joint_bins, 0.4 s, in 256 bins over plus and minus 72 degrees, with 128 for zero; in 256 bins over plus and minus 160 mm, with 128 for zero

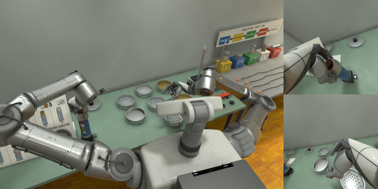R joints 47 66 -22 131 -111 64 -90, 503 -99 983, 6 74 -68, 100 -7 1, 36, tips 13 15 134, 16 87 135, 7 47 80, -11 43 71. L joints 121 92 -111 124 -105 80 -88, 505 361 958, 0 0 -100, -79 -62 0, 55, tips 13 -15 134, 26 -85 136, 7 -85 135, -11 -47 60. Torso joints 564. Base. Camera -304 261 1711, 75 -20 -63, -26 -97 1

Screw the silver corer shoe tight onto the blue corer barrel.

128 128 128 128 128 128 128 88 128 128 128 128 128 128 128 128 128 128 128 128 125 107 126 112 146 158 187 152 127 132 128 128 124 128 128 124 128 128 128 129 128 128 128 128
